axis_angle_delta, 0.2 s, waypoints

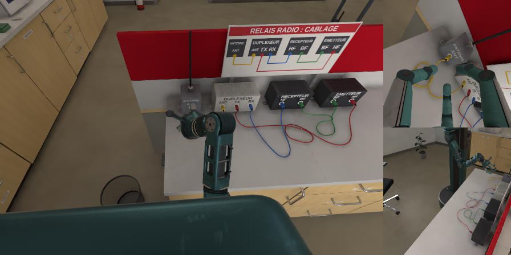R 73 546 113, 1 82 -57, 87 28 41, 45, tips 0 -31 152, 26 15 152, -26 15 152. Base. Head 86 52. Camera 35 75 653, 4 61 -79, 100 -7 0

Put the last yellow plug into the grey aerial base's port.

position: -0.1 -1.8 1.2; rotation: 0.63 0.27 -0.73 0.8; gripper: 4.5; thumb: 0.0 0.0 0.0; index: 0.0 0.0 0.0; middle: 0.0 0.0 0.0
base: 0.0 0.0 0.0
head: -0.1 0.0
